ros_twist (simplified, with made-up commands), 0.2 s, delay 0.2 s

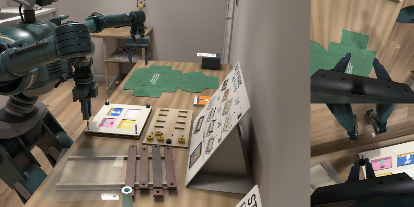R 235 -61 80, 0 -1 -100, 0 100 -1, 17. L 327 397 156, 0 0 -100, -100 0 0, 67. Base. Camera 660 -1060 588, -16 90 -40, 99 17 0

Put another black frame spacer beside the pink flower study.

right_twist: {linear: {x: 0.002, y: 0.004, z: -0.011}, angular: {x: 0.00, y: 0.00, z: 0.00}}
right_gripper: {position: 0.008}
left_twist: {linear: {x: 0.000, y: 0.000, z: 0.000}, angular: {x: 0.00, y: 0.00, z: 0.00}}
left_gripper: {position: 0.067}
cmd_vel: {linear: {x: 0.000, y: 0.000}, angular: {z: 0.00}}
